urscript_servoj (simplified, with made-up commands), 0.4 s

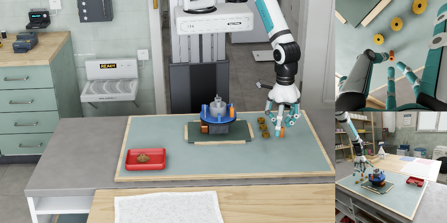R joints -21 57 81 0 42 -64, 638 224 72, 0 0 -100, 9 100 0, 26, tips 0 -21 146, 113 -37 129, 13 17 147, -12 17 147, -112 -37 129. Torso joints 834. Base. Camera 2062 -191 849, -90 1 -44, 4 100 -6
servoj([-0.3697, 0.9990, 1.4115, -0.0027, 0.7282, -1.1107])
rq_move(213)
set_thumb([0.000, -0.021, 0.146])
set_index([0.113, -0.037, 0.129])
set_middle([0.013, 0.017, 0.147])
set_ring([-0.012, 0.017, 0.147])
set_little([-0.112, -0.037, 0.129])
set_torso([0.834])
set_base([0.000, 0.000, 0.0000])

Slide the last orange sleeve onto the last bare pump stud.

servoj([-0.3706, 1.0466, 1.3930, -0.0026, 0.6998, -1.1106])
set_index([0.113, -0.037, 0.130])
set_little([-0.112, -0.036, 0.129])
